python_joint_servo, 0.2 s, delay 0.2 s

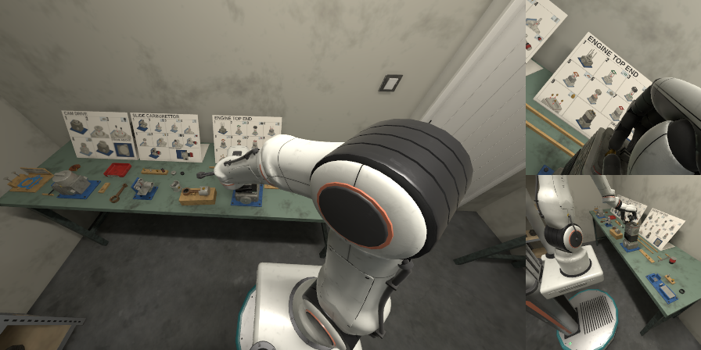R joints -42 7 127 -102 36 110, 560 304 1034, 29 2 -96, 95 5 29, 0, tips 24 50 154, 26 78 157, 9 61 105, -14 57 94, -30 56 84. Torso joints 571. Base. Head 3 49. Camera 19 162 1634, 65 3 -76, 5 -100 0
arm.servo_j([-0.738, 0.129, 2.225, -1.785, 0.625, 1.920])
arm.gripper.move(0.000)
arm.move_thumb(0.024, 0.050, 0.154)
arm.move_index(0.026, 0.078, 0.157)
arm.move_middle(0.009, 0.061, 0.105)
arm.move_ring(-0.014, 0.057, 0.094)
arm.move_little(-0.030, 0.056, 0.084)
torso.move(0.571)
base.move(0.000, 0.000, 0.000)
head.move(0.053, 0.862)

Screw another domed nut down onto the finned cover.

arm.servo_j([-0.890, 0.331, 1.951, -1.514, 1.238, 1.769])
arm.move_thumb(0.026, 0.063, 0.149)
arm.move_index(0.028, 0.070, 0.152)
arm.move_middle(0.009, 0.061, 0.097)
arm.move_ring(-0.014, 0.057, 0.087)
arm.move_little(-0.029, 0.057, 0.078)
